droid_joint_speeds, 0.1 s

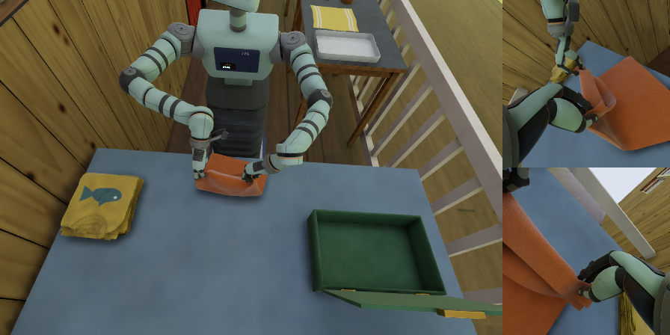R joints 97 46 -76 93 86 -94 109, 619 -91 910, -3 0 -100, 99 -16 -3, 3, tips 7 33 104, 20 46 105, 4 51 106. L joints 91 39 -57 54 137 -92 -28, 639 90 933, -3 0 -100, -6 100 0, 1, tips 17 -35 103, 19 -50 105, 3 -47 104. Torso joints 174. Base. Camera 1075 61 1697, -53 2 -85, -4 100 5

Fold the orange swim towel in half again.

[0.00, -0.04, -0.16, 0.19, -0.13, -0.24, 0.65, 1.00, 0.000, 0.000, 0.000, 0.000, 0.000, 0.000, 0.000, 0.000, 0.000, -0.16, 0.08, 0.05, 0.25, -0.07, 0.07, -0.17, 1.00, 0.000, 0.000, 0.000, 0.000, 0.000, 0.000, 0.000, 0.000, 0.000, 0.000, 0.000, 0.000, 0.00]
